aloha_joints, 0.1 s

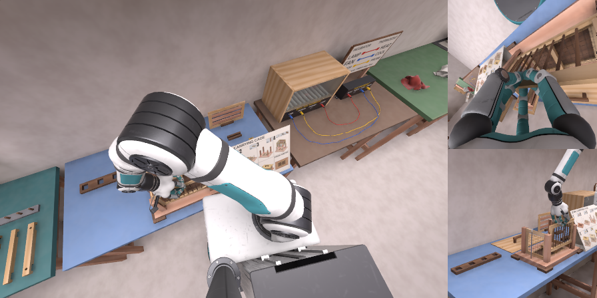R joints -66 39 112 -19 55 70, 277 321 237, 8 -48 -88, 98 19 -1, 15, tips 0 -9 145, 11 -3 147, 10 16 147, -9 17 147, -10 -2 149. Torso joints 893. Base. Camera 6 175 1004, 49 -10 -87, -19 -98 0
[-1.149, 0.675, 1.962, -0.334, 0.959, 1.217, 0.10, 0.000, -0.009, 0.145, 0.011, -0.003, 0.147, 0.010, 0.016, 0.147, -0.009, 0.017, 0.147, -0.010, -0.002, 0.149, 0.893, 0.000, 0.000, 0.000]

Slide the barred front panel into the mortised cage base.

[-1.149, 0.737, 1.947, -0.347, 0.911, 1.238, 0.00, 0.000, -0.007, 0.143, 0.008, 0.001, 0.145, 0.007, 0.010, 0.144, -0.009, 0.011, 0.144, -0.004, 0.003, 0.146, 0.893, 0.000, 0.000, 0.000]
